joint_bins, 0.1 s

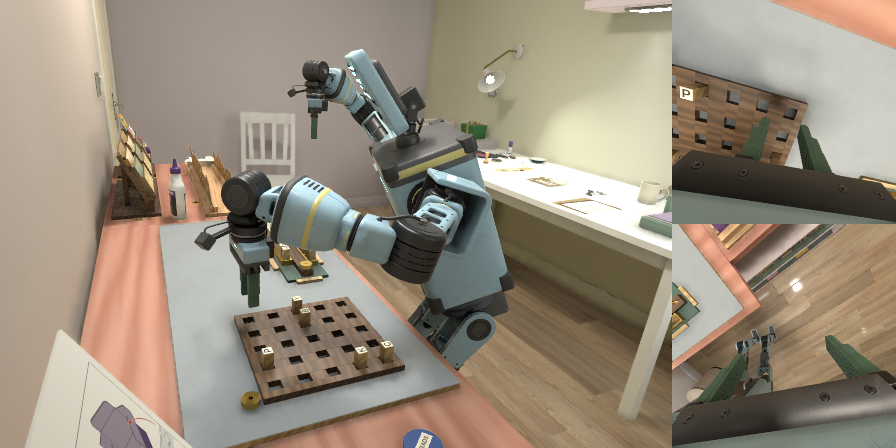R joints 168 62 -105 105 -55 116 -132, 365 -350 1257, 0 0 -100, 0 -100 0, 110. L joints 128 72 -91 89 -85 104 42, 476 492 1072, 0 -1 -100, 41 -91 1, 40. Torso joints 436. Base. Camera 355 1267 1509, -5 -94 -35, -100 3 4

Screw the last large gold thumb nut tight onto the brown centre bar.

128 128 128 128 128 128 128 255 127 132 129 119 124 129 112 100 128 128 128 128
